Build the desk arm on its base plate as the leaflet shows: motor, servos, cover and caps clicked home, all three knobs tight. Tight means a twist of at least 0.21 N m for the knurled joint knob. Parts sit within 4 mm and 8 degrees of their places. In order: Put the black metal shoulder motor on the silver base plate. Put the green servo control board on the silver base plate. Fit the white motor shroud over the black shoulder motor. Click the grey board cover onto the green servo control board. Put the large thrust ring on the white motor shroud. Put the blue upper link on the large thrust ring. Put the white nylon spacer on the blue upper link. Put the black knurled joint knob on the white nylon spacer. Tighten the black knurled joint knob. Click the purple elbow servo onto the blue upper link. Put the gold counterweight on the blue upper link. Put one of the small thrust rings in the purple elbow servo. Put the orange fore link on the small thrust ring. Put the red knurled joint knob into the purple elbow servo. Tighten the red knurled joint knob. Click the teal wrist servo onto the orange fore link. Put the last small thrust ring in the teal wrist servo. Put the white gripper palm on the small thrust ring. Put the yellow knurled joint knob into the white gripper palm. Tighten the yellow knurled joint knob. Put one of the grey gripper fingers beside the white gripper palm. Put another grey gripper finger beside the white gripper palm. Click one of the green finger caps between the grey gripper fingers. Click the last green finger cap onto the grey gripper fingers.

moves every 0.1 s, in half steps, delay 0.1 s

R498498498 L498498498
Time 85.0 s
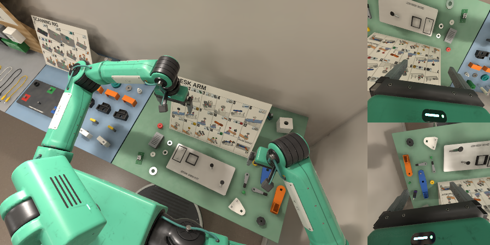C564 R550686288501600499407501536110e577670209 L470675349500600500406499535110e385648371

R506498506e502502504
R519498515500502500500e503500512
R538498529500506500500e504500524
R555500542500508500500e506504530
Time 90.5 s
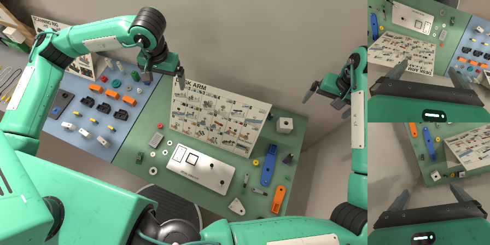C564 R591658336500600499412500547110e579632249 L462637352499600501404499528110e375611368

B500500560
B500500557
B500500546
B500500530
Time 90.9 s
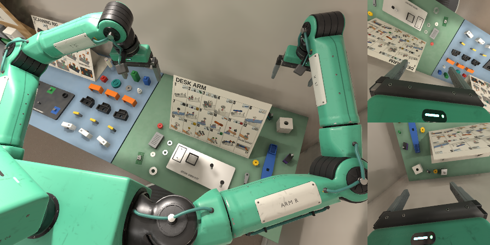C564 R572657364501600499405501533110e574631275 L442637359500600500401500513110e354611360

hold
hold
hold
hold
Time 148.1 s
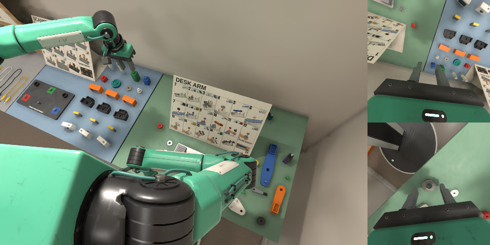C564 R434738299500600501444500583058e524667282 L419665392499600500404499530037e335595358

R498512498498500500500
R498524498498498500500
R498526498
R500520498
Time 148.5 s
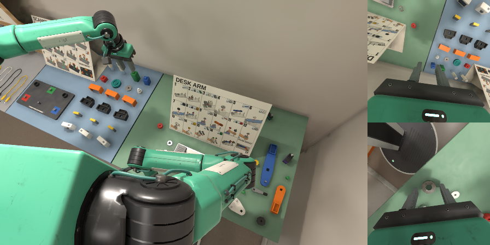C564 R434741299500600499443501582058e523668281 L419665392499600500404499530037e335595358

hold
R502502498
hold
R500500498500500500460
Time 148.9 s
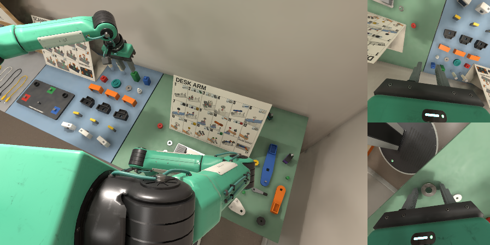C564 R434743299500600500443501582058e523668281 L419665392499600500404499530037e335595358

R498500498500500500460
R500498498500500500460
R500498498502500500490
R500498498502500500490
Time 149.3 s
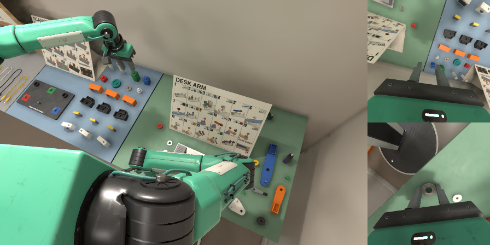C564 R434743299500600500443501582039e523668281 L419665392499600500404499530037e335595358

R500498498500500500490
hold
R500500500
hold
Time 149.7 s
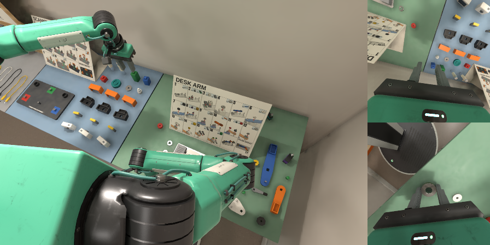C564 R434743299500600500443500582039e523668281 L419665392499600500404499530037e335595358

hold
hold
R504488500
R510474501
R525460506
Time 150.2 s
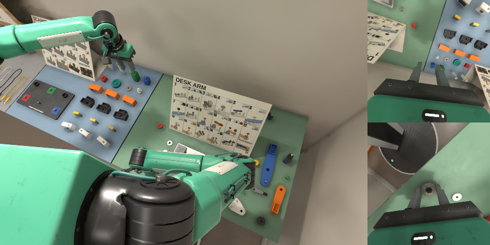C564 R435741300500600500443500582039e524667281 L419665392499600500404499530037e335595358

R541450509
R565442515e562462496
R580440518
R588440520
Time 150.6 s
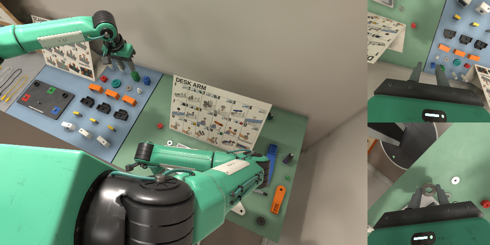C564 R447730303500600500443500582039e536660281 L419665392499600500404499530037e335595358

R590440522
R592442523
R590446524
R586458520
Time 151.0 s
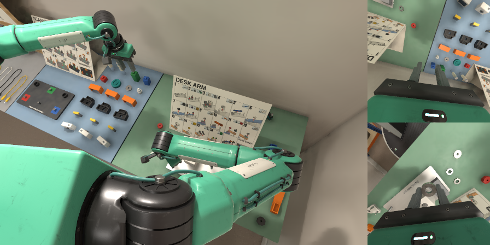C564 R467718308500600500443500582039e553646277 L419665392499600500404499530037e335595358

R580474518
R565490515
R545498511
R522502504
